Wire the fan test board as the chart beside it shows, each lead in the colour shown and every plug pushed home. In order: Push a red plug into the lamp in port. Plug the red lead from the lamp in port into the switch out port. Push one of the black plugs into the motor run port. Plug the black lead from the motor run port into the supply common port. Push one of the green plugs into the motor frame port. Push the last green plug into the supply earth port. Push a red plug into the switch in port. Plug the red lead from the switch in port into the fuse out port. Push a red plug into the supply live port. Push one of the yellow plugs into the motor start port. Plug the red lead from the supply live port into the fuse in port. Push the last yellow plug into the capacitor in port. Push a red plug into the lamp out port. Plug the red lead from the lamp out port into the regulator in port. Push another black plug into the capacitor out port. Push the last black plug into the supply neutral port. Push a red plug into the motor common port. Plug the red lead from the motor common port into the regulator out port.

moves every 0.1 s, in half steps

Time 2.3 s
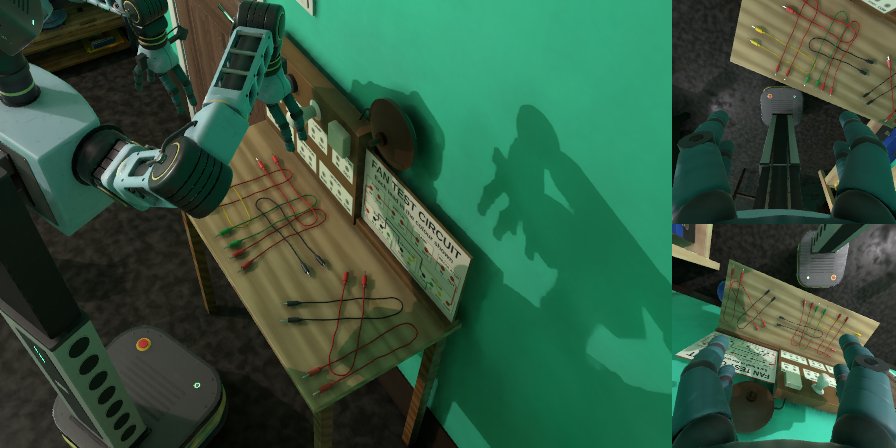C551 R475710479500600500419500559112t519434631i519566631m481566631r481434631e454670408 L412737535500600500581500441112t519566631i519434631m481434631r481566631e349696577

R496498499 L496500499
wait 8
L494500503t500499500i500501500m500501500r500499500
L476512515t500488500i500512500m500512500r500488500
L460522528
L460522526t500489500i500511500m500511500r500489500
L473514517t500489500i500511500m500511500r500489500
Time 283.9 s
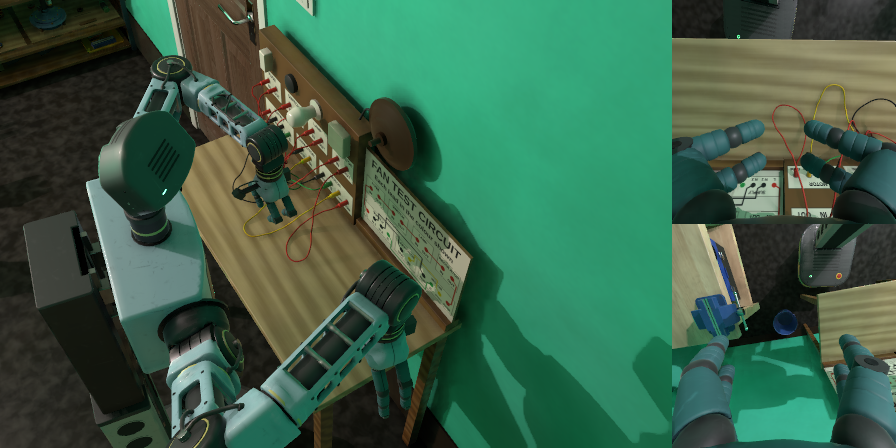C551 R524737368500600500460500592112t519434631i519566631m481566631r481434631e470698317 L471794497500600501446499584034t519525610i519475610m481475609r481524609e414739548

done
